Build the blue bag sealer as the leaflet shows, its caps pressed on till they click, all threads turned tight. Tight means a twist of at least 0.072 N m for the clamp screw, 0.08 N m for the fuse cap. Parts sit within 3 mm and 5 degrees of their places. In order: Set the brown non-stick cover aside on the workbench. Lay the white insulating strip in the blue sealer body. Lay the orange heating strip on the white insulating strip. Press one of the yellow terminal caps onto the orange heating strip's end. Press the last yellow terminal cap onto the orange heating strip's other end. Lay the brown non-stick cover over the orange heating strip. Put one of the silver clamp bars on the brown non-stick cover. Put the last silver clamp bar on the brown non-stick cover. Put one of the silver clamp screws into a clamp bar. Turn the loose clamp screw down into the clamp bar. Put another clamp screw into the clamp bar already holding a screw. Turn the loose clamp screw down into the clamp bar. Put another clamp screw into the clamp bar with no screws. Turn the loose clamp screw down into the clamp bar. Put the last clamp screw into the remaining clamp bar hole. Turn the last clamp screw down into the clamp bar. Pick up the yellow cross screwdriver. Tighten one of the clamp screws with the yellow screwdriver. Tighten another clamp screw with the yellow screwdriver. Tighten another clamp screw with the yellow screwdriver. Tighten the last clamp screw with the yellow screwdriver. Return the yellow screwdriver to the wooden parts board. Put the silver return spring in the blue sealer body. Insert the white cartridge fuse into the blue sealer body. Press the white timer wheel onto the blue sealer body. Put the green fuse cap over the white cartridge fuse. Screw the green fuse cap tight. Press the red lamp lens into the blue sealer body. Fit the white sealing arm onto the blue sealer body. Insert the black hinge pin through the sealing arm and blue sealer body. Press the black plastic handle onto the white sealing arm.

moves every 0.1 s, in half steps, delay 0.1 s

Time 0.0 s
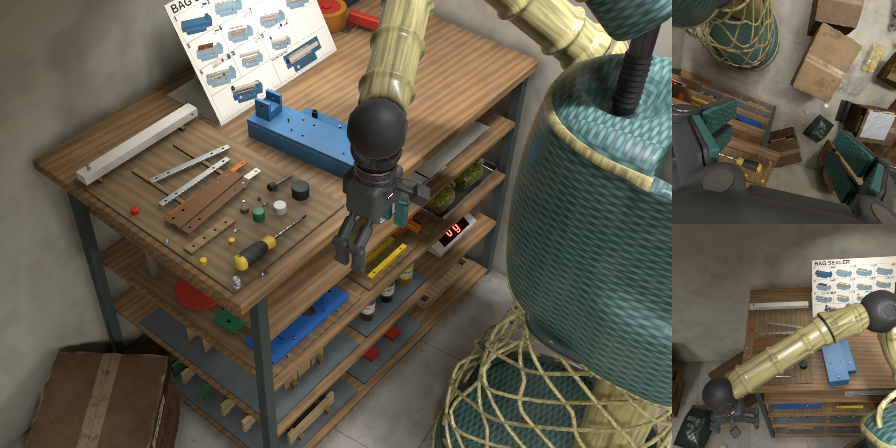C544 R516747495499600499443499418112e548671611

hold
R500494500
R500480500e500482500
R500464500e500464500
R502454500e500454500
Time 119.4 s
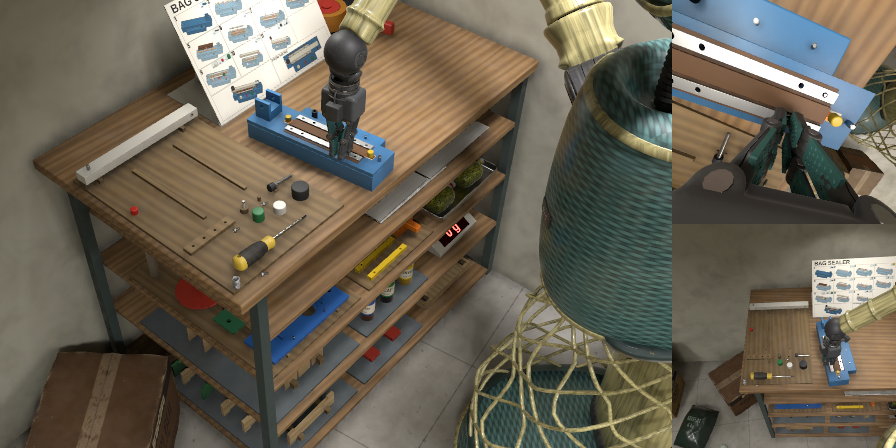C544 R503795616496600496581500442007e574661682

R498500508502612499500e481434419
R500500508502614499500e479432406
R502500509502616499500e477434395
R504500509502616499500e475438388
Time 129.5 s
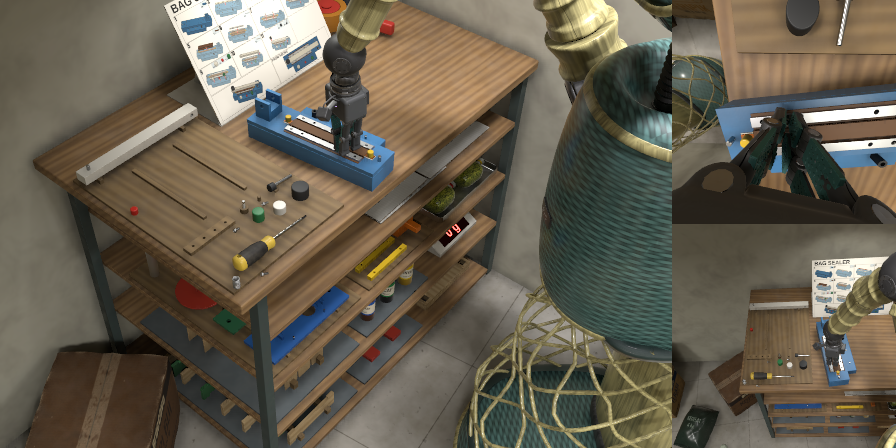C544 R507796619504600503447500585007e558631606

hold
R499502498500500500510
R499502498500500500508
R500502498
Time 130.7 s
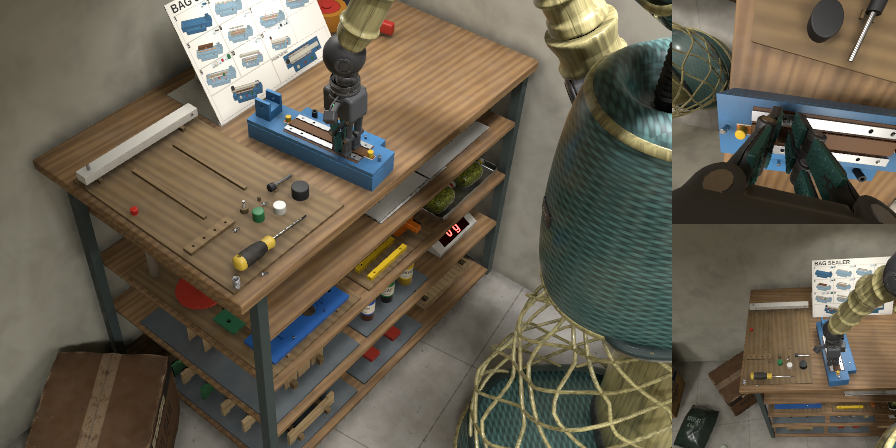C544 R506796619503600505420499560015e559631610

R494500500500384500500
R493500502500384500500e518512583
R492500500500384500500
R491500496500384500500e518522591
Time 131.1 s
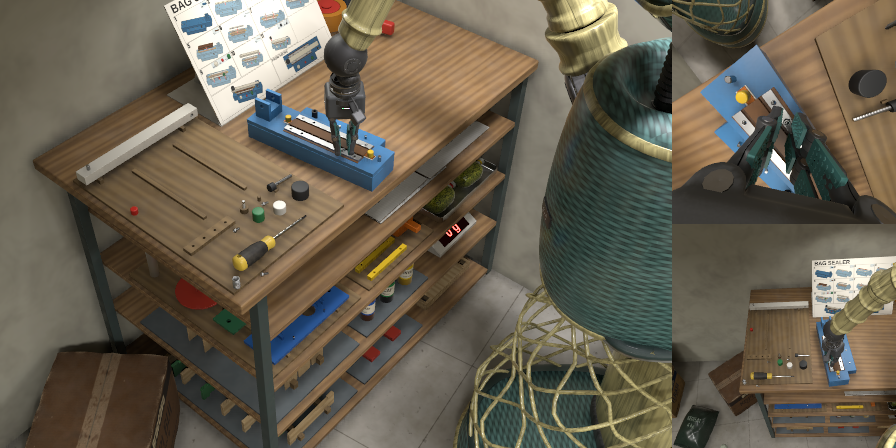C544 R505796620499600505402500479015e563632626

R493500494500384500500e520530598
R495500495500384500500e523538605
R495502495500384500500
R496500493500384500500e522552607
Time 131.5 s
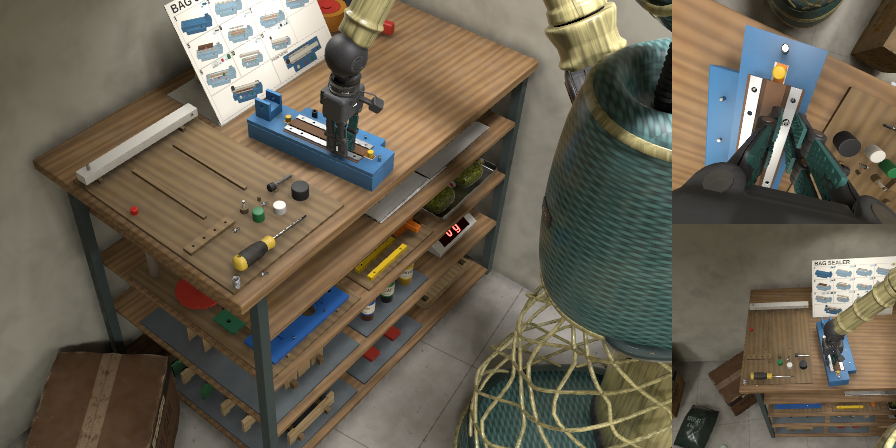C544 R503796619495600503453500412015e567638647

R498500491500386500500e523560605
R500500492500388500500e521562596
R502502490500390500500e518562585
R504502491500392500500e514560574
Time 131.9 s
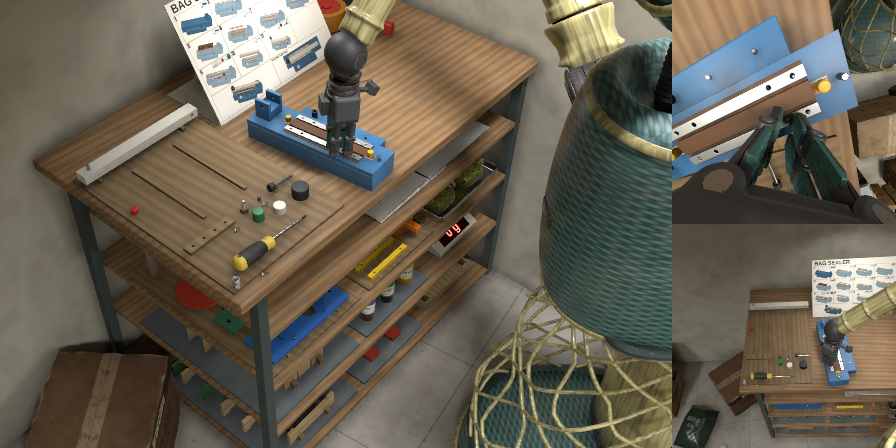C544 R503795617495600499544501410015e572654673

R506502493500394500500e514558566
R505500495500396502500e512556559
R507500496500394500500
R507502496500394500500e507552545
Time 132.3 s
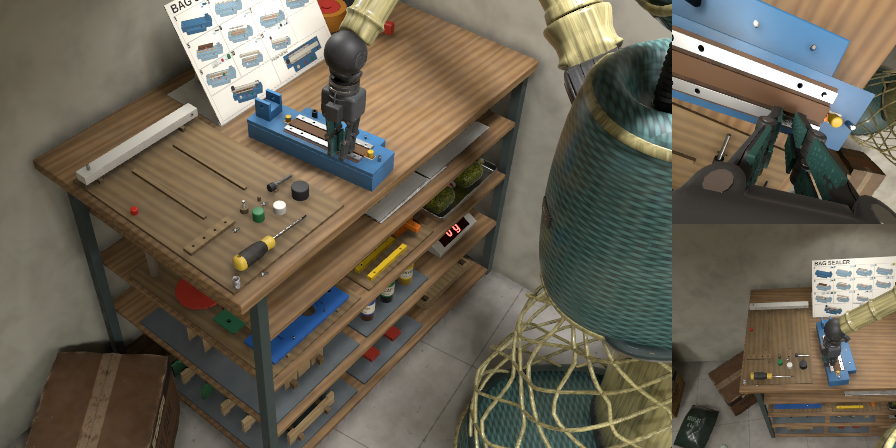C544 R504795616497600497591501458015e574663683

R507500496500394500500
R509500498498394500500e506546534
R508500500498394500500e505542530
R507502504500394500500e502538525
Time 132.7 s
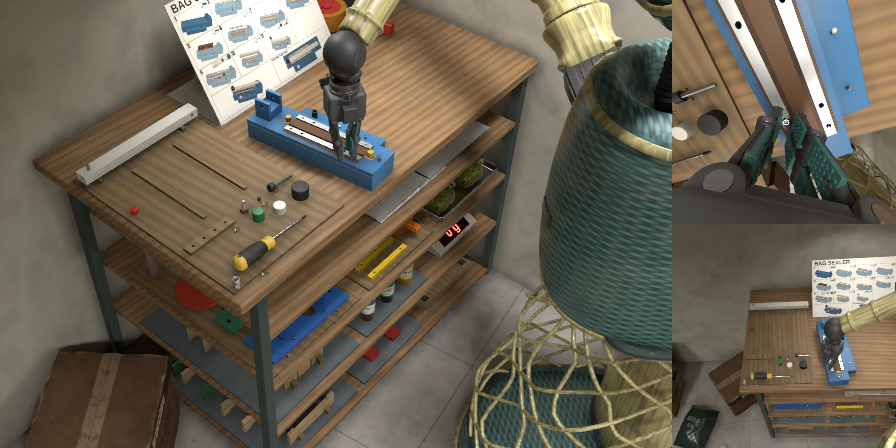C544 R505795616501600496594500535015e576673692

R507502504500394500500e501534521
R505500503500394500500e499532518
R505500505500394500500
R502500507500398500500e499524512
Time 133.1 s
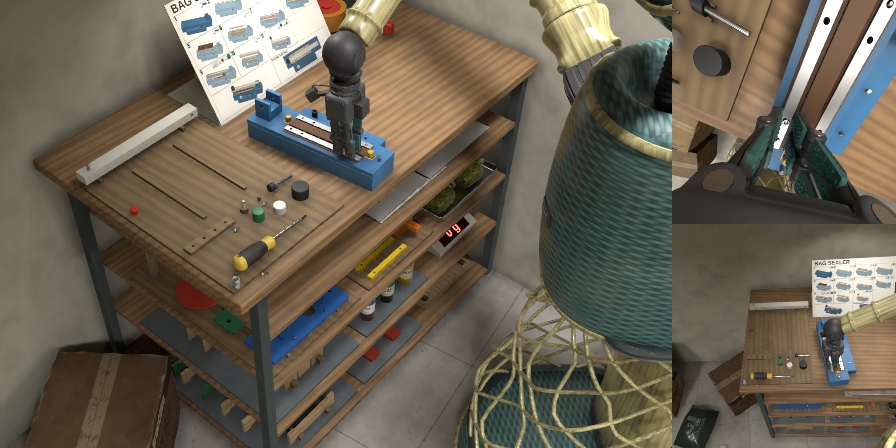C544 R507795617503600499541500591015e576680697

R501500504500404500500
R499502504500422498500
R500502502500448498500e499512506
R500502500500472500500
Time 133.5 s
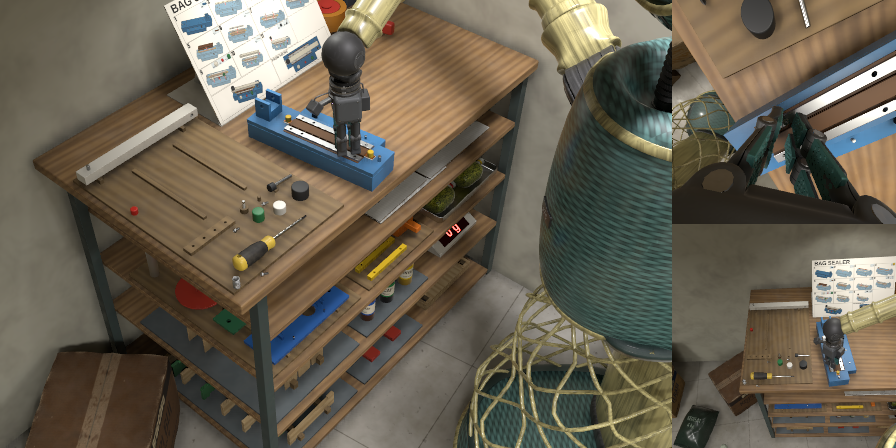C544 R507795619504600502479499598015e576684698

R500502500
R500502500500498500500
hold
hold
R500500498500500500485
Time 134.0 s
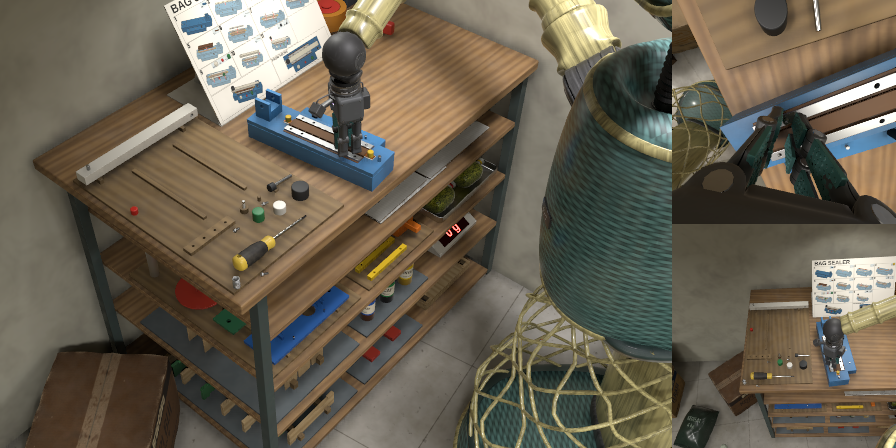C544 R507795619504600503471498596015e576685699

hold
hold
hold
R499500498500508500500
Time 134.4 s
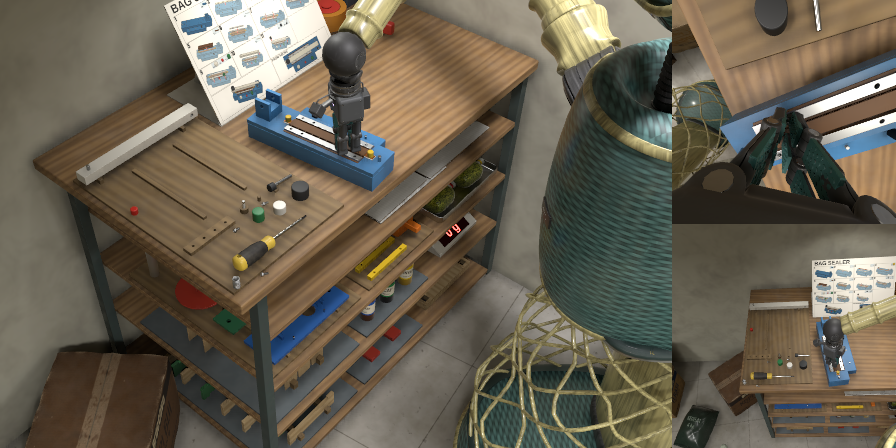C544 R507795619504600503470498596007e576685699

R499500498500520500500
R499500496500540500500
R500500494500564500500e499490496
R498500493500586500500
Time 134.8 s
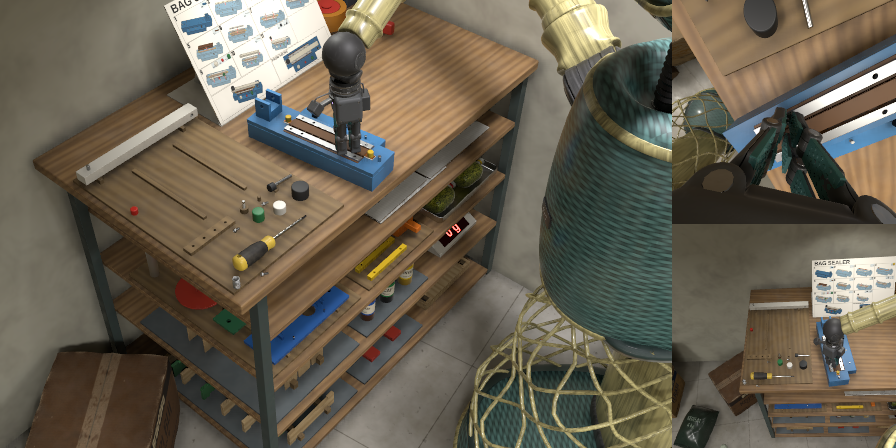C544 R507795618504600502486499599007e576684698

R498500491500600500500e499482489
R496500493500606500500e501478488
R496500493500606500500
R493500494500606500500e499470481
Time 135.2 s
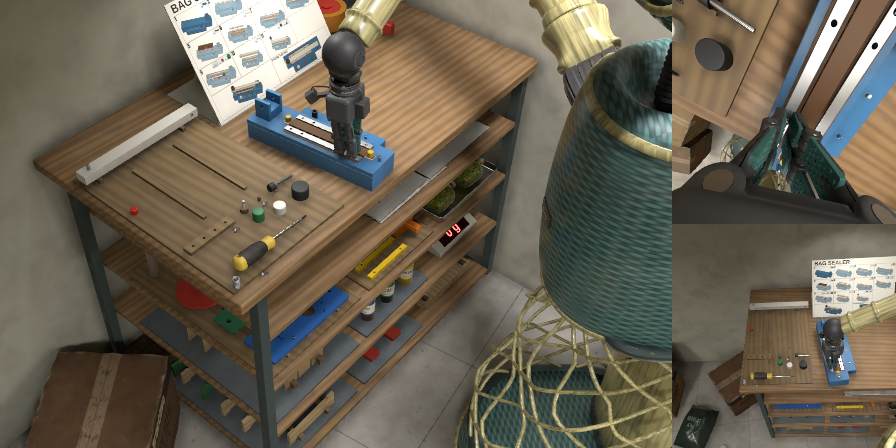C544 R506795617503600498561500579007e576678695

R493500496500606500500e499468481
R492500498500606500500e498464477
R492500500502606500500e495458470
R492502500502606500500e494456466
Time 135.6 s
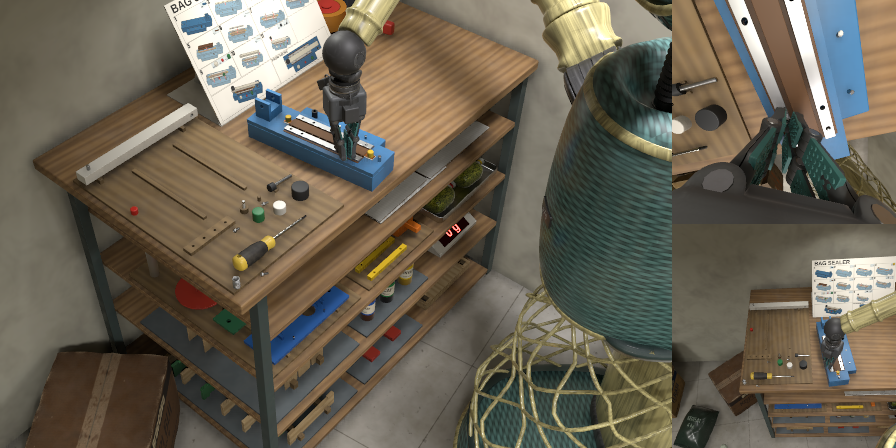C544 R505795616501600495597501523007e576673692

R493500502502606500500e492450457
R493500504500608500500
R495500505500608498500e487444445
R497500505500606498500
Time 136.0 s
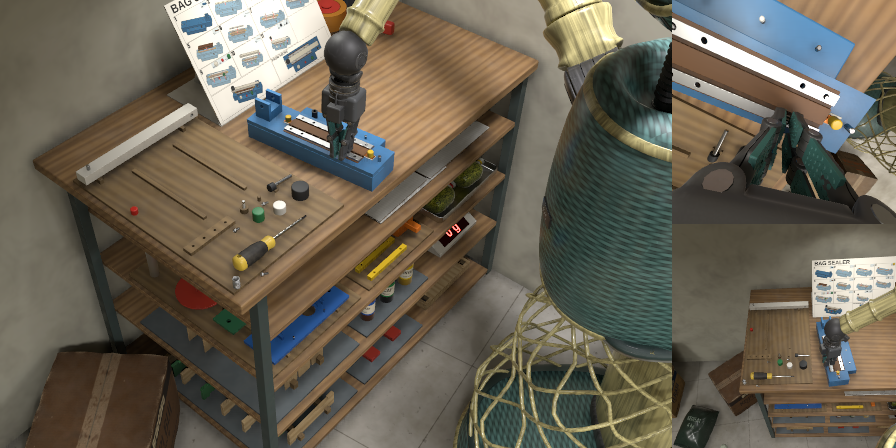C544 R503795616496600496585501447007e575663684

R498500508502606499500e483440430
R498500508502608499500e481440421
R500500508502612499500e479438410
R502500507502614500500e478438400
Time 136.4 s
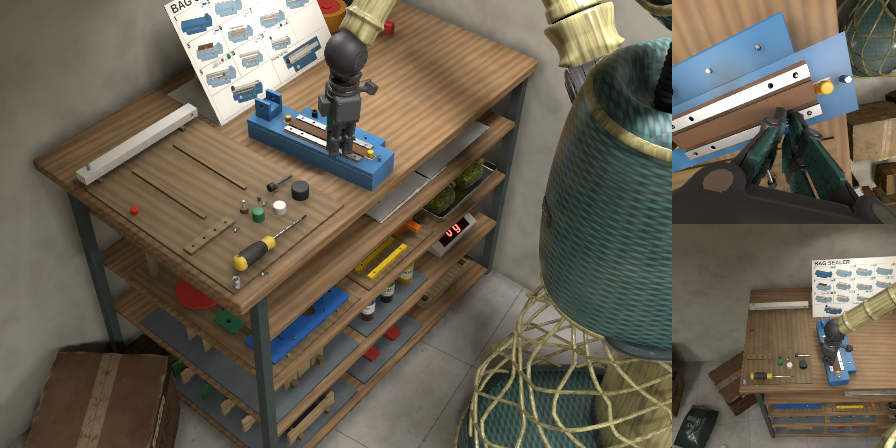C544 R502796617494600499521500402007e572651670

R504500507502616500500
R507500506500618498500
R507500506500618498500e473456388
R509500504502616499500e473464394
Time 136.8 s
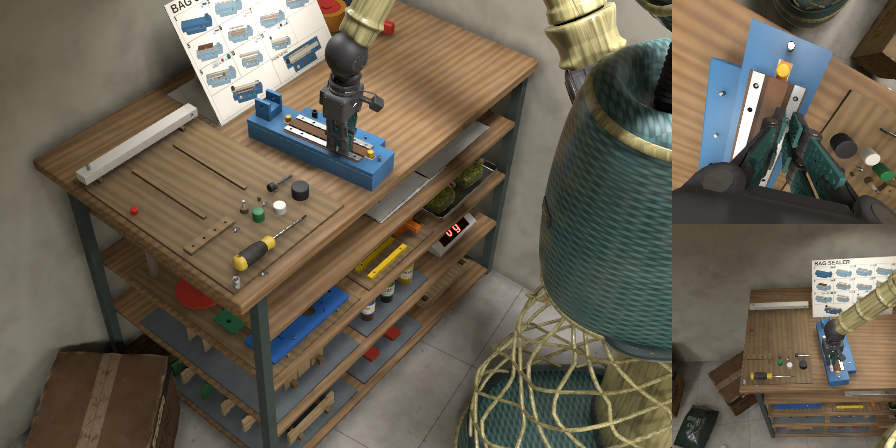C544 R503796619496600503431500427007e566637643

R510500502502616499500e474472399
R511502499502616500500e478478401
R509502496502616500500e478484408
R509502496502616499500
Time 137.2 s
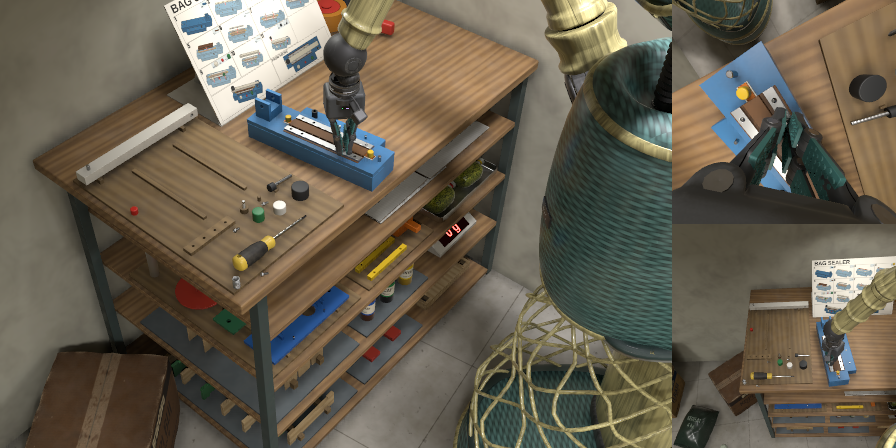C544 R505796620500600505400500505007e562632624

R508502494500614498500
R506502493500602500500e484496434
R504502493500584500500e489498448
R501502494500558500500e490500465
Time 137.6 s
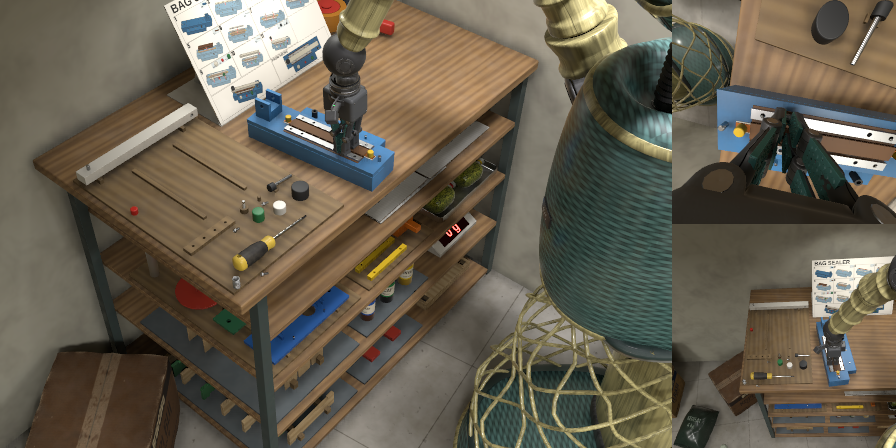C544 R507796619504600503434500575007e559631610

R501502496500536498500
R499502496500516498500
hold
hold
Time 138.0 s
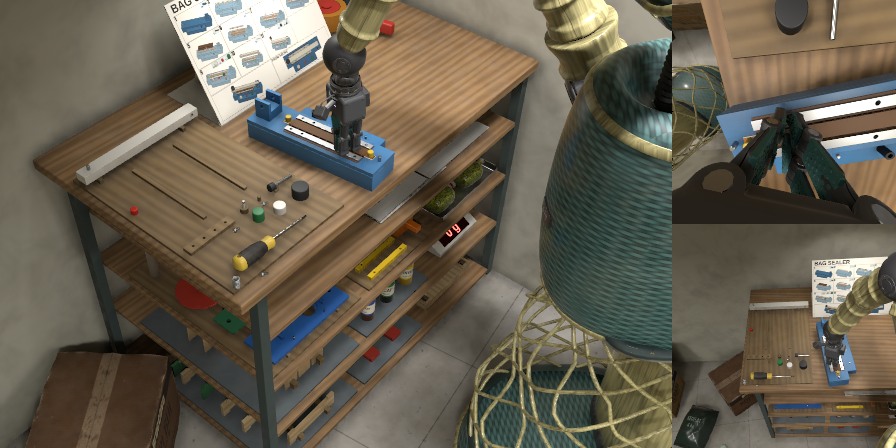C544 R507796618504600503453499588007e558631606

R499502498500498500510
R499502498500498500507
hold
hold
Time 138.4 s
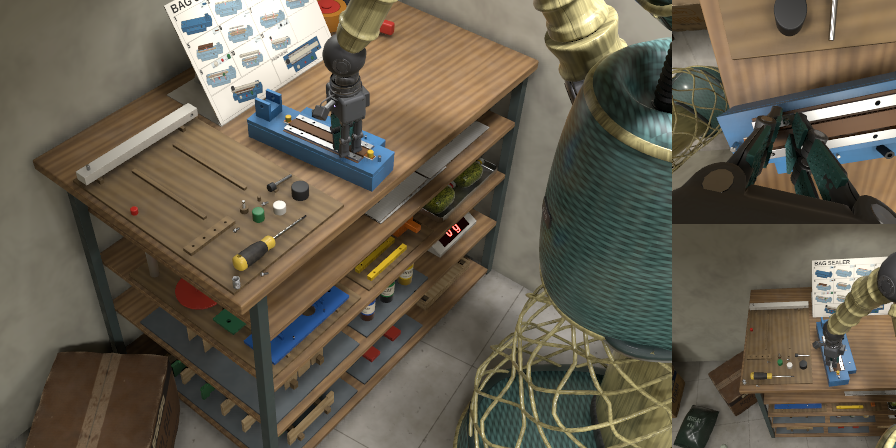C544 R507796618504600503453499588016e558631606

hold
hold
R500482500500498498511
R497464497500494498500e530482505
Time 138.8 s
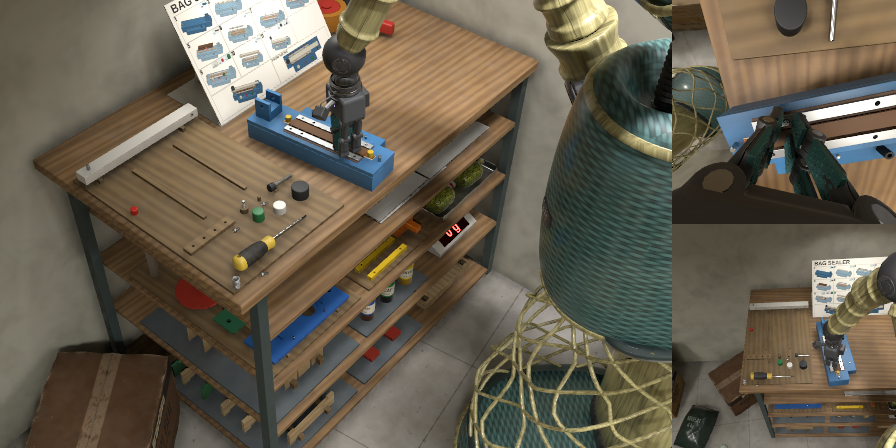C544 R507796618504600503453499588014e558631606

R486466490498482500500e524486512
R472482487498466500500e506498516
R450496479500446500500e488512524
R431500470500428502500
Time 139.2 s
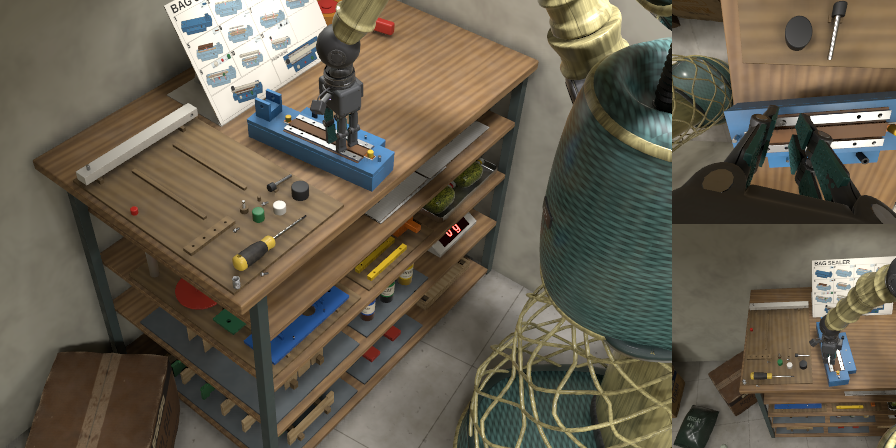C544 R503790616504600503438500578025e562628608

R423500464498416501500
R417498460498412501500
R415500462498410501500e466538561
R415500462496408501500
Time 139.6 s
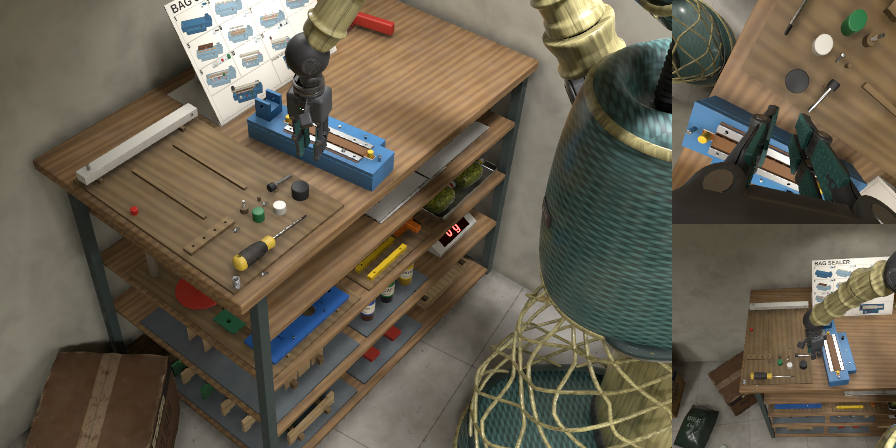C544 R486790608501600504404500527025e556634615

R415500462496408501500
R417500462496410501500
R423502462498418501500e459558556
R434508469498428501500e459556547
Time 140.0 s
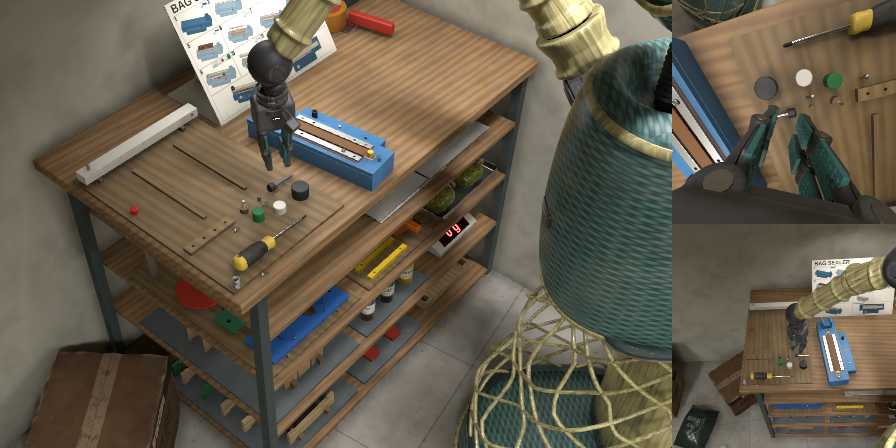C544 R466790599500600502411501454025e545647632

R454528478498446500500
R471548484498466500500
R486552490498484500500
R497542497500496502500
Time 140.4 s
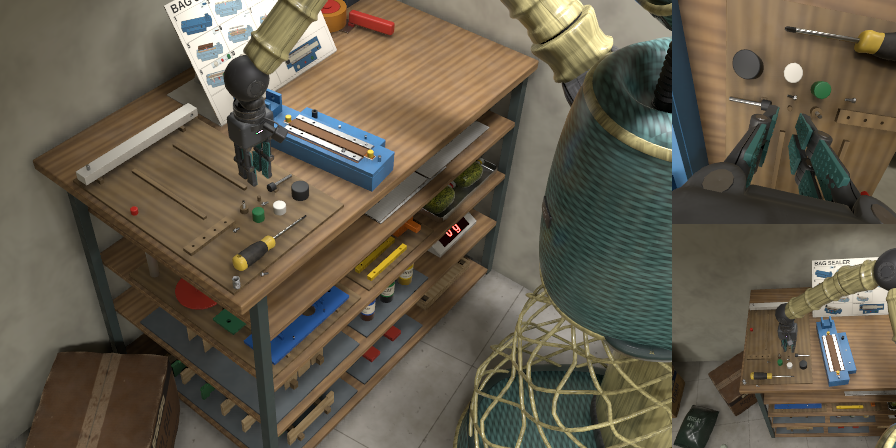C544 R458797595501600501427501431025e538656635

R502522500
hold
hold
hold
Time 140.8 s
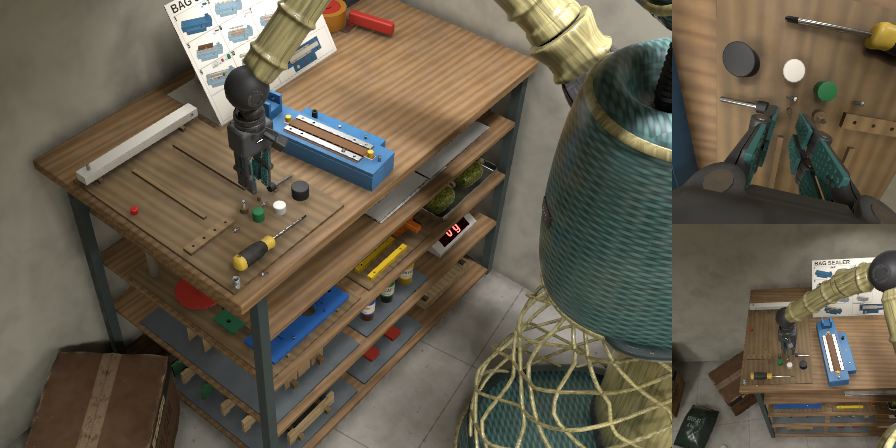C544 R458801595500600501428500431025e535658634

R506504491500492500500
R511510482500486500500
R514518479500482500500e493510502
R513522481500482500500
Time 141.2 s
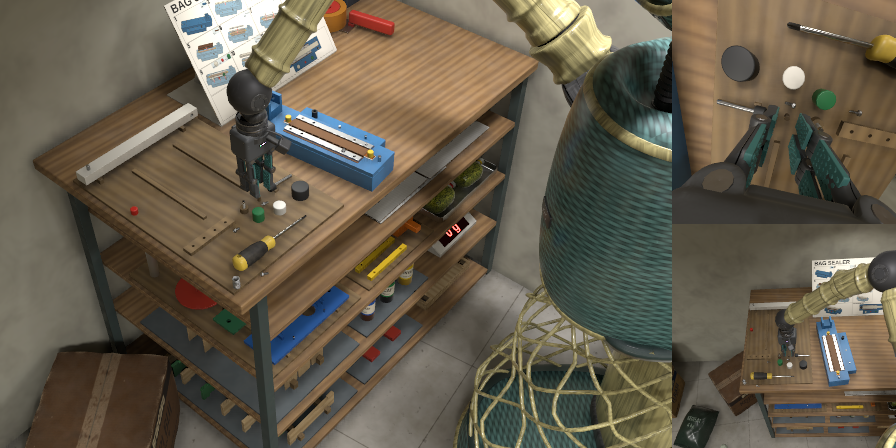C544 R460803592500600501434500425025e534659634

R507526487500488500500
R501526494
R500522498
R502514500
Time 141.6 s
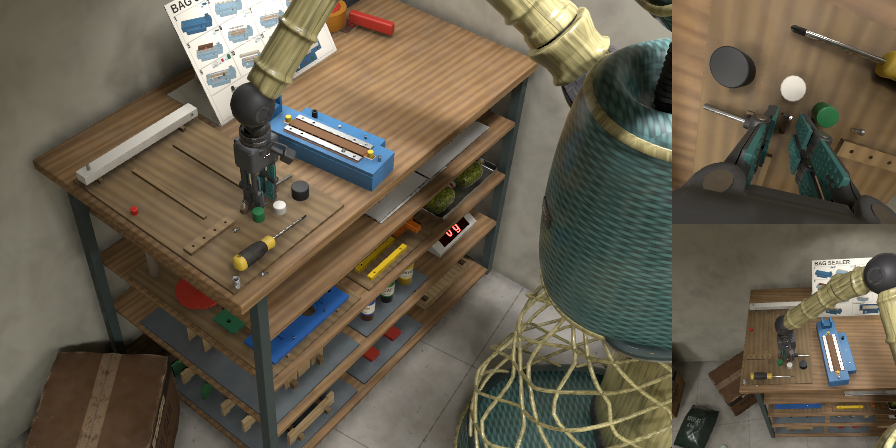C544 R461808591500600501438500422025e532661633

R502506500
hold
R500500498500500500488
hold
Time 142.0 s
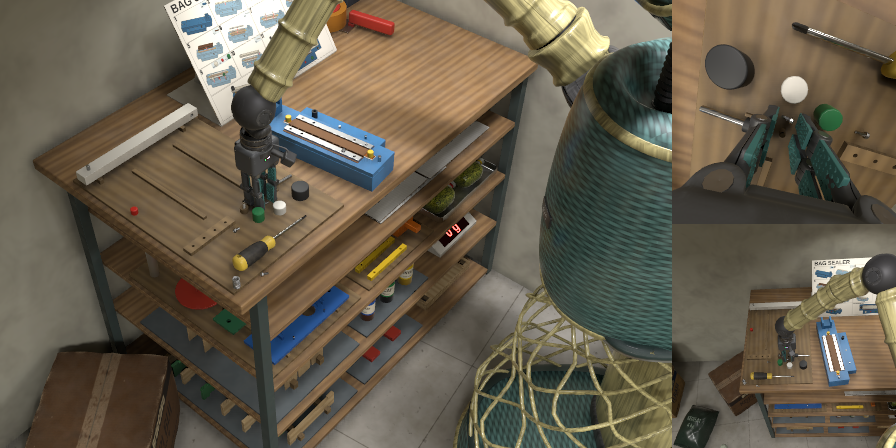C544 R461810591500600501438500422025e531662632

hold
hold
hold
R500500500500500500496
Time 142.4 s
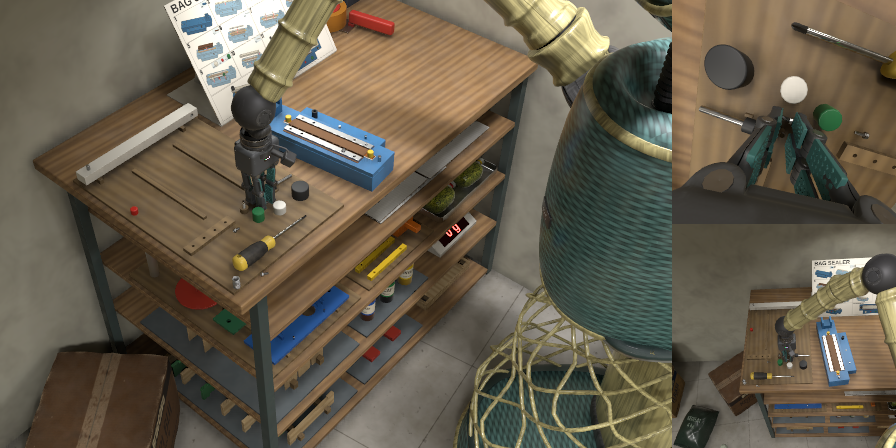C544 R461810591500600500438500422016e531662632

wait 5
R500502500
hold
hold
R500482500
R500466500500496500500
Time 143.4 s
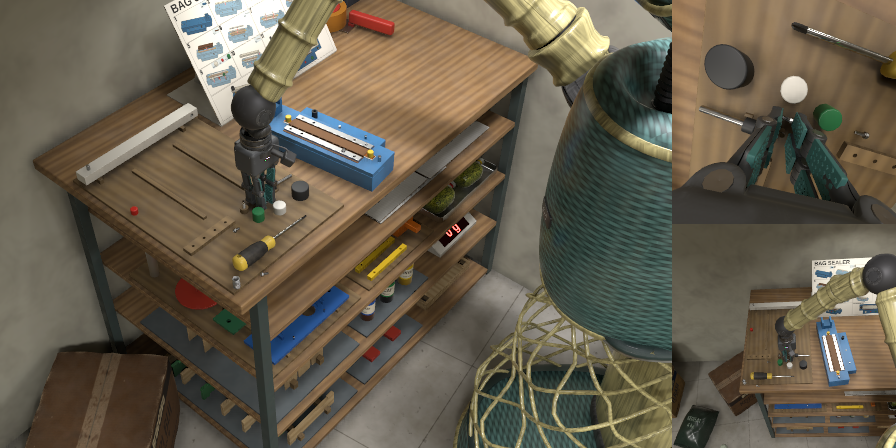C544 R461810591500600500438500422015e531662632

R498470500500484500500e515494522
R494486500500470500500e505510530
R489498503500452500500e500522539
R484500504500434500500
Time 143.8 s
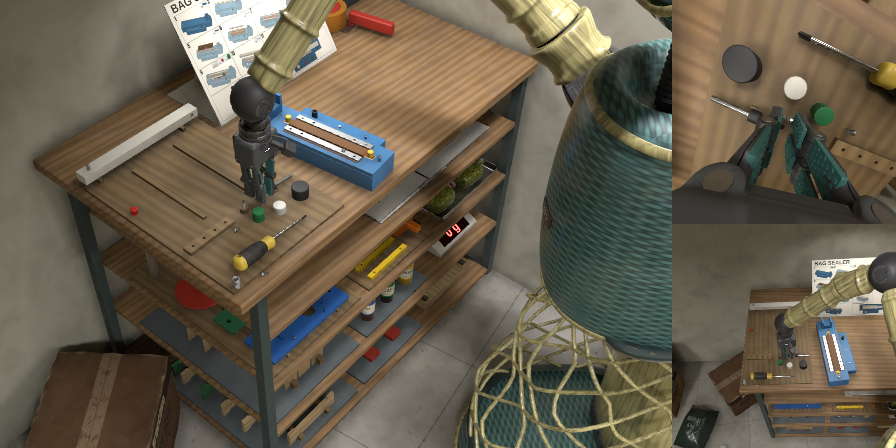C544 R461804591500600500447500415015e534661636

R484500504500422500500
R481498503500416500500
R481500501500414500500e496542548
R481500503500414502500e496544547
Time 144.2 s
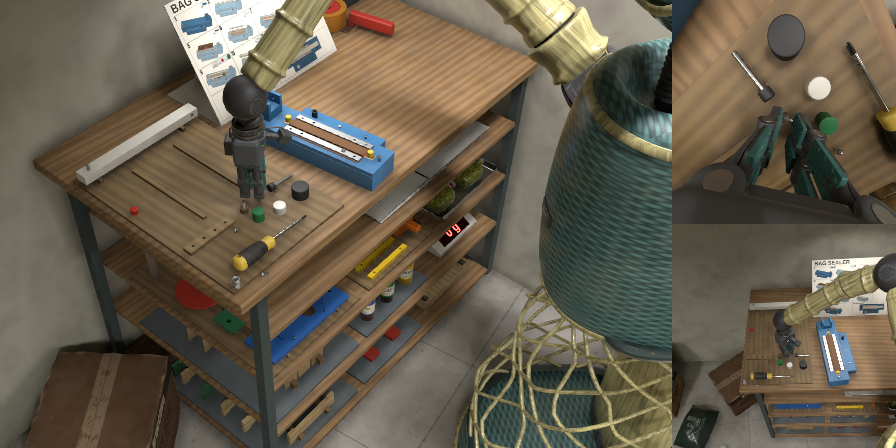C544 R456804592500600501508501400015e532671648

R483500504500414502500e496542540
R483498504500412500500e496540534
R481500501500412500500e495538530
R481500501500414500500e495536528
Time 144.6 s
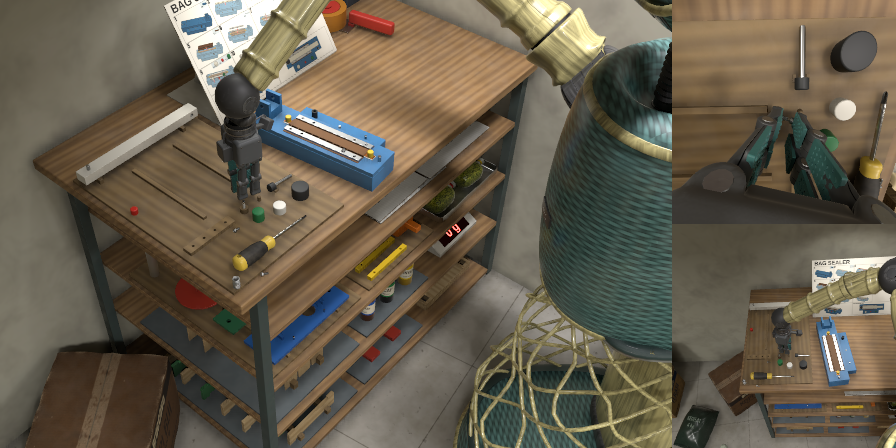C544 R453804593500600500560501420015e532678654

R483500504500414502500e496536526
R483498504500414502500e497534522
R483500504502414500500e495534519
R481500501502414500500
